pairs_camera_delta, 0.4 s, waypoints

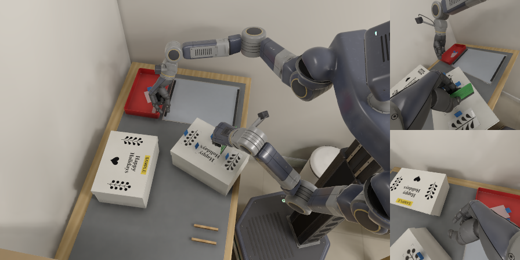R -124 -80 1295, 29 91 29, -88 13 46, 8, tips 15 31 125, 15 63 126, 7 43 74, -10 40 66, -22 40 59. L 121 31 1175, 15 35 92, 77 54 -33, 1, tips 15 -38 124, 21 -54 124, 4 -54 125, -12 -53 120, -27 -53 109. Base. Camera 1209, 1 -55 -84

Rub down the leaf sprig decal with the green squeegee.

R: position x=-1 y=+1 z=-1 grip=-1 thumb thumb_x=+0 thumb_y=+0 thumb_z=+0 index index_x=+0 index_y=+0 index_z=+1 middle middle_x=+0 middle_y=+0 middle_z=+0 ring ring_x=+0 ring_y=+0 ring_z=+0 little little_x=+1 little_y=+0 little_z=-1 | L: position x=+8 y=+30 z=-17 rotation rx=+0.0 ry=+0.2 rz=+0.0 grip=-1 thumb thumb_x=+1 thumb_y=-14 thumb_z=-6 index index_x=-1 index_y=+10 index_z=-4 middle middle_x=+0 middle_y=+3 middle_z=-1 ring ring_x=+0 ring_y=+2 ring_z=+0 little little_x=+0 little_y=+1 little_z=+1 | base forward=+0 left=+0 turn_left=+0.0
